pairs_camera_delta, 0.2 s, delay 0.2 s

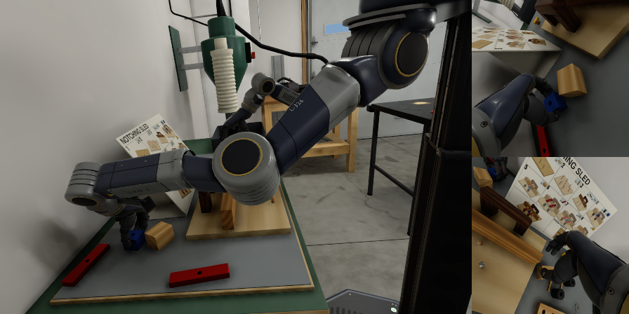R 2 -43 902, 10 94 33, -99 9 5, 38, tips 15 20 124, 24 74 126, 7 73 126, -10 40 66, -21 39 60. L -265 204 633, -13 92 37, -17 35 -92, 36, tips 15 -21 124, 23 -72 125, 6 -72 125, -10 -40 64, -21 -39 58. Base. Camera 417, -11 -94 -33

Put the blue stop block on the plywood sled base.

R: position x=+0 y=+0 z=+0 grip=-1 thumb thumb_x=+0 thumb_y=+0 thumb_z=+0 middle middle_x=+0 middle_y=+0 middle_z=+0 ring ring_x=+0 ring_y=+0 ring_z=+0 little little_x=+0 little_y=+0 little_z=+0 | L: position x=+1 y=-37 z=-9 rotation rx=+0.0 ry=-0.2 rz=-0.1 grip=-16 thumb thumb_x=+1 thumb_y=-13 thumb_z=-3 index index_x=+0 index_y=+8 index_z=-2 middle middle_x=+0 middle_y=+6 middle_z=-2 ring ring_x=+0 ring_y=+0 ring_z=-5 little little_x=+1 little_y=+0 little_z=-4
